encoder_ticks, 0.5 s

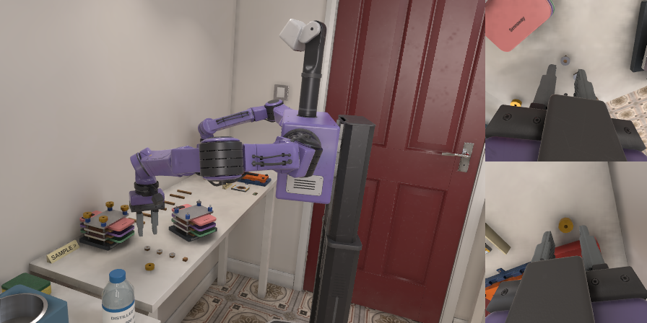R joints 115 73 48 96 -60 -86 -17, 486 -438 54, 0 0 -100, 88 -48 1, 40. L joints 105 56 63 103 -59 -88 11, 501 271 67, -1 0 -100, -86 -52 1, 30. Torso joints 738. Base. Camera 123 1192 566, 11 -96 -27, -99 -13 6
3362,2881,2599,3143,1368,1073,1859,40,3240,2690,2761,3220,1376,1047,2169,30,738,0,0,2048

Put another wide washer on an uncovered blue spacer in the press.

3362,2880,2599,3143,1368,1073,1860,40,3220,2684,2752,3210,1348,1079,2156,30,738,0,0,2048
